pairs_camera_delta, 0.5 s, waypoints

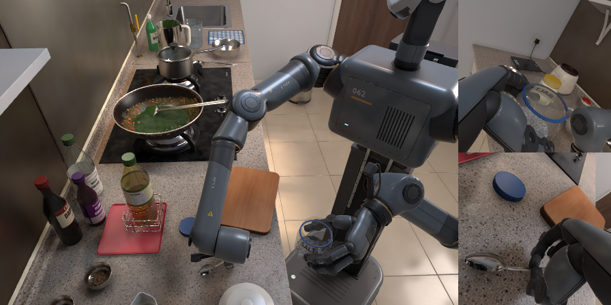R -3 300 910, 4 81 59, -4 -58 81, 0, tips 17 37 107, 24 50 108, 6 45 64, -14 42 57. L 173 192 680, -87 28 40, 13 -65 75, 61, tips 16 -6 123, 27 -82 125, 6 -85 125, -14 -43 56. Camera 835, -1 -75 -66

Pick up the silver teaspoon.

R: position x=+0 y=-24 z=-22 grip=+1 thumb thumb_x=+2 thumb_y=+6 thumb_z=-2 index index_x=+0 index_y=-4 index_z=-2 middle middle_x=+0 middle_y=+0 middle_z=+0 ring ring_x=+0 ring_y=+0 ring_z=+0 | L: position x=+1 y=-1 z=+0 grip=-15 thumb thumb_x=+3 thumb_y=-36 thumb_z=-6 index index_x=-1 index_y=+18 index_z=-2 middle middle_x=-1 middle_y=+18 middle_z=-4 ring ring_x=+0 ring_y=+0 ring_z=+0
